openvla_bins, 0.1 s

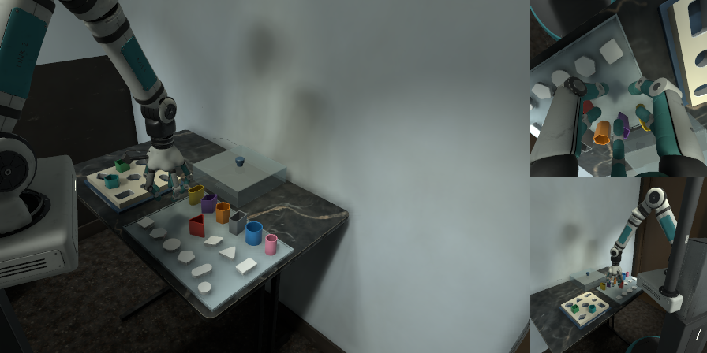R -281 41 1064, -4 85 52, 57 -40 71, 58, tips 0 -37 147, 35 -11 146, 22 30 147, -22 30 147, -35 -12 147. Base. Camera 1455, 4 -86 -51

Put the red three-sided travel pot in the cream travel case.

143 133 120 128 127 127 93 128 128 128 128 128 128 128 128 128 128 128 128 128 128 128 128 128 128
